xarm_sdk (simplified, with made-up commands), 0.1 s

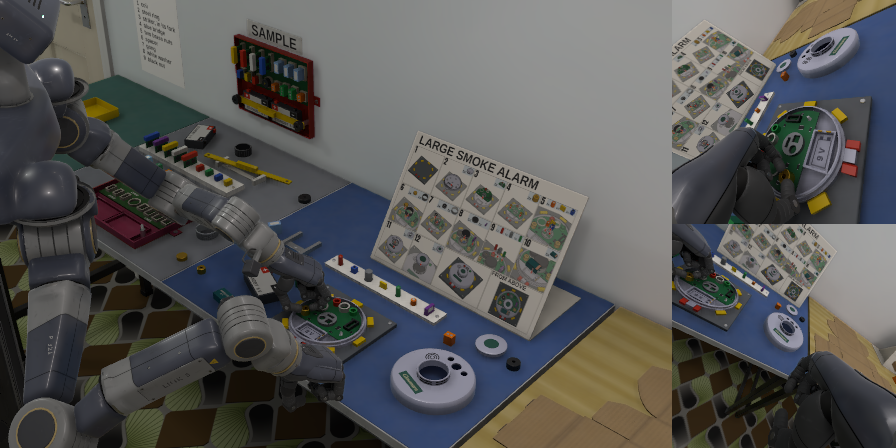R 423 -413 115, 0 0 -100, 94 34 0, 11, tips 17 28 106, 17 65 108, 6 43 74, -10 40 66, -21 39 60. L 490 -67 21, 4 0 -100, -98 21 -4, 3, tips 20 -33 106, 18 -60 109, 6 -43 68, -10 -40 61, -21 -40 55. Base. Camera 209 -1402 1070, 21 82 -53, 97 -25 -1
right.set_servo_cartesian([422.9, -413.2, 115.0, -179.9, -0.1, 109.6])
right.set_gripper_position(98)
right.move_thumb(17.1, 28.2, 105.9)
right.move_index(17.5, 65.1, 107.6)
right.move_middle(6.1, 43.4, 74.0)
right.move_ring(-9.9, 40.2, 65.9)
right.move_little(-21.5, 39.3, 59.8)
left.set_servo_cartesian([489.9, -66.7, 21.3, -177.6, 0.5, -102.0])
left.set_gripper_position(30)
left.move_thumb(20.0, -33.3, 106.5)
left.move_index(17.9, -60.0, 108.7)
left.move_middle(6.4, -43.4, 67.6)
left.move_ring(-10.2, -39.8, 60.6)
left.move_little(-21.3, -39.7, 54.9)
base.move(0.0, 0.0, 0.0)

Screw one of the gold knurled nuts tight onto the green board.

right.set_servo_cartesian([423.2, -413.2, 114.8, -179.9, -0.1, 109.6])
right.set_gripper_position(99)
right.move_thumb(17.0, 28.0, 106.0)
right.move_index(17.5, 64.4, 107.4)
right.move_middle(5.7, 43.5, 73.9)
right.move_ring(-9.9, 39.9, 65.8)
right.move_little(-21.3, 39.3, 59.9)
left.set_servo_cartesian([490.2, -67.5, 20.5, -177.6, 0.3, -111.2])
left.set_gripper_position(0)
left.move_thumb(21.0, -56.8, 90.9)
left.move_index(24.1, -35.7, 90.6)
left.move_middle(6.4, -43.4, 65.0)
left.move_ring(-10.2, -40.3, 57.9)
left.move_little(-20.9, -39.7, 53.8)
base.move(-0.2, -0.2, 0.0)
